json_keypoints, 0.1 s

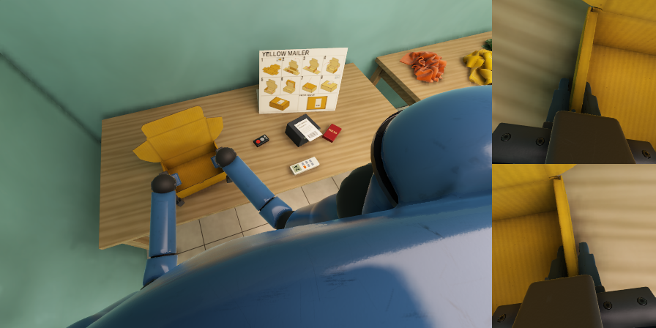R 554 -121 29, 52 -3 -85, 4 -100 6, 16. L 543 127 26, 51 7 -86, 4 -100 -5, 16. Base. Camera 82 -27 832, 44 -20 -88, -42 -91 0
{"right": {"points": [491.3, -117.3, 131.8, 553.0, -102.9, 28.3, 554.3, -138.4, 30.3]}, "left": {"points": [481.6, 118.7, 129.2, 543.5, 109.0, 25.3, 541.9, 145.0, 27.3]}, "base": [0.0, 0.0, 0.000]}

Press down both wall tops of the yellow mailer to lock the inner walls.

{"right": {"points": [492.3, -117.9, 113.3, 553.6, -105.4, 9.6, 555.1, -137.5, 11.6]}, "left": {"points": [482.8, 120.3, 111.8, 544.8, 113.0, 7.9, 543.1, 146.2, 10.0]}}
